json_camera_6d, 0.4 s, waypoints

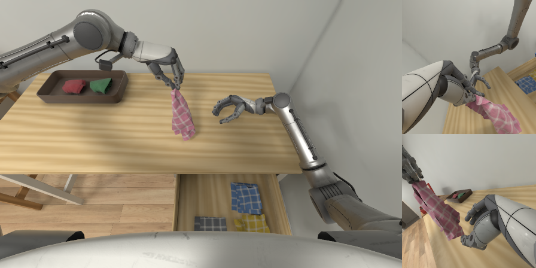R 74 -73 691, -79 59 14, -47 -75 46, 35, tips 14 25 134, 25 77 135, 7 76 135, -11 78 132. L -81 -158 540, 30 50 81, -95 24 20, 0, tips 17 -42 135, 26 -56 136, 7 -55 137, -11 -51 131. Base. Head 0 56. Camera 1521, 0 -56 -83
{"right": {"position": [0.074, -0.073, 0.691], "rotation": [-0.382, -0.300, -0.874, -0.472, -0.750, 0.464], "gripper": 0.035, "thumb": [0.014, 0.025, 0.134], "index": [0.025, 0.077, 0.135], "middle": [0.007, 0.076, 0.135], "ring": [-0.011, 0.078, 0.132]}, "left": {"position": [-0.081, -0.158, 0.540], "rotation": [0.089, 0.831, -0.550, -0.951, 0.236, 0.201], "gripper": 0.000, "thumb": [0.017, -0.042, 0.135], "index": [0.026, -0.056, 0.136], "middle": [0.007, -0.055, 0.137], "ring": [-0.011, -0.051, 0.131]}, "base": [0.000, 0.000, 0.000], "head": [0.001, 0.976]}

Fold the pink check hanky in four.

{"right": {"position": [0.068, -0.074, 0.690], "rotation": [-0.358, -0.284, -0.890, -0.529, -0.723, 0.443], "gripper": 0.035, "thumb": [0.015, 0.025, 0.134], "index": [0.025, 0.076, 0.135], "middle": [0.007, 0.077, 0.135], "ring": [-0.011, 0.078, 0.132]}, "left": {"position": [-0.075, -0.151, 0.538], "rotation": [-0.091, 0.826, -0.556, -0.954, 0.087, 0.285], "gripper": 0.000, "thumb": [0.019, -0.060, 0.129], "index": [0.023, -0.047, 0.132], "middle": [0.006, -0.047, 0.133], "ring": [-0.011, -0.052, 0.131]}, "base": [0.000, 0.000, 0.000], "head": [0.001, 0.976]}
